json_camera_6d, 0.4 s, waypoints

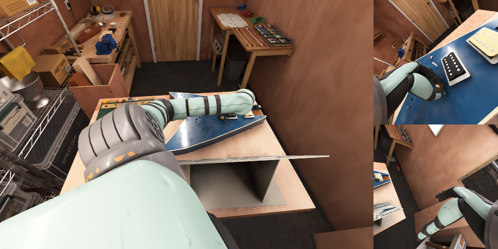R 285 -74 105, 0 66 75, 87 -38 33, 81, tips 13 -10 103, 18 89 104, 3 90 105. L 172 -35 757, 0 66 75, 37 70 -61, 17, tips 13 -24 105, 20 -54 106, 5 -54 106. Base. Head 60 49. Camera 605, 0 -66 -75
{"right": {"position": [0.285, -0.074, 0.105], "rotation": [-0.498, -0.652, 0.572, 0.867, -0.376, 0.326], "gripper": 0.081, "thumb": [0.013, -0.010, 0.103], "index": [0.018, 0.089, 0.104], "middle": [0.003, 0.090, 0.105]}, "left": {"position": [0.172, -0.035, 0.757], "rotation": [0.928, -0.282, 0.243, 0.372, 0.697, -0.613], "gripper": 0.017, "thumb": [0.013, -0.024, 0.105], "index": [0.020, -0.054, 0.106], "middle": [0.005, -0.054, 0.106]}, "base": [0.000, 0.000, 0.000], "head": [1.052, 0.850]}

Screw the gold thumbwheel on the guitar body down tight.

{"right": {"position": [0.284, -0.074, 0.105], "rotation": [-0.497, -0.652, 0.572, 0.867, -0.376, 0.326], "gripper": 0.081, "thumb": [0.013, -0.010, 0.103], "index": [0.018, 0.089, 0.104], "middle": [0.003, 0.090, 0.105]}, "left": {"position": [0.171, -0.034, 0.758], "rotation": [1.000, 0.011, -0.010, -0.015, 0.746, -0.666], "gripper": 0.000, "thumb": [0.014, -0.040, 0.100], "index": [0.019, -0.045, 0.103], "middle": [0.005, -0.047, 0.103]}, "base": [0.000, 0.000, 0.000], "head": [1.049, 0.849]}
